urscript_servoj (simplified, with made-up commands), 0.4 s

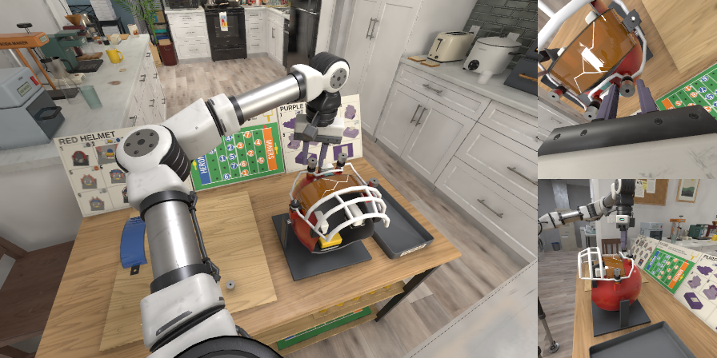R joints -7 103 78 94 77 101 126, 626 -346 323, 0 0 -100, 58 81 0, 31. Torso joints 683. Base. Head -25 43. Camera 244 -35 700, 66 -31 -68, -43 -90 0
servoj([-0.1140, 1.7891, 1.3568, 1.6400, 1.3375, 1.7646, 2.1945])
rq_move(182)
set_torso([0.683])
set_base([0.000, 0.000, 0.0000])
set_head([-0.4428, 0.7507])

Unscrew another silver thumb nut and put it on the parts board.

servoj([-0.1050, 1.7514, 1.3239, 1.6417, 1.3736, 1.8038, 2.8285])
rq_move(254)
set_head([-0.4456, 0.7504])
